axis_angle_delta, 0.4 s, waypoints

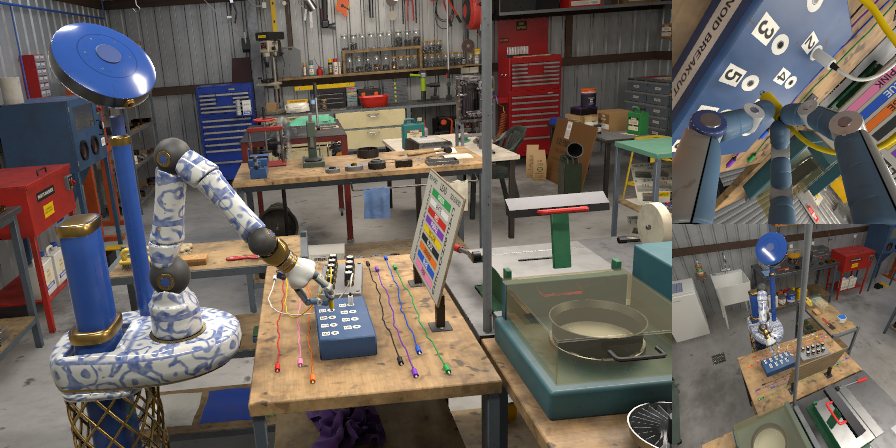R 496 -56 1023, 65 19 -74, 71 21 67, 7, tips 0 -18 147, 8 0 143, -9 1 143. Base. Camera 471 -1662 1685, 3 96 -27, 100 -6 -7

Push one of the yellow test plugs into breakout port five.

position: 0.0 0.1 -0.1; gripper: 0.9; thumb: 0.0 0.1 -0.1; index: -1.8 -0.4 -1.1; middle: 1.8 -0.4 -1.1
